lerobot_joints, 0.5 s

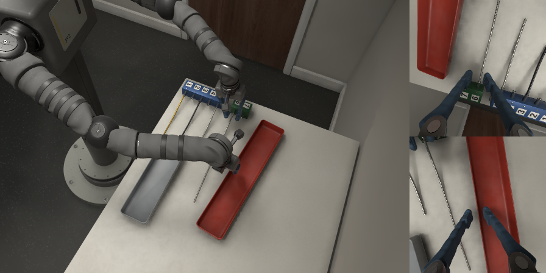R joints 71 23 -63 41 -126 89 -91, 750 -235 870, 19 31 -93, 96 -27 10, 27. L joints 81 -6 -85 36 -133 94 -82, 705 -27 890, 16 -1 -99, -98 10 -16, 28. Camera 782 -810 1998, -12 51 -85, 96 27 3
{"right_j1.pos": 71.4, "right_j2.pos": 23.5, "right_j3.pos": -62.5, "right_j4.pos": 40.8, "right_j5.pos": -126.4, "right_j6.pos": 89.0, "right_j7.pos": -90.7, "right_grip.pos": 22, "left_j1.pos": 81.3, "left_j2.pos": -5.8, "left_j3.pos": -85.3, "left_j4.pos": 35.7, "left_j5.pos": -133.4, "left_j6.pos": 94.4, "left_j7.pos": -81.9, "left_grip.pos": 23}

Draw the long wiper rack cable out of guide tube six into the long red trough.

{"right_j1.pos": 75.0, "right_j2.pos": 32.8, "right_j3.pos": -71.4, "right_j4.pos": 53.5, "right_j5.pos": -131.5, "right_j6.pos": 101.4, "right_j7.pos": -93.7, "right_grip.pos": 22, "left_j1.pos": 81.3, "left_j2.pos": -5.8, "left_j3.pos": -85.3, "left_j4.pos": 35.7, "left_j5.pos": -133.4, "left_j6.pos": 94.4, "left_j7.pos": -81.9, "left_grip.pos": 23}
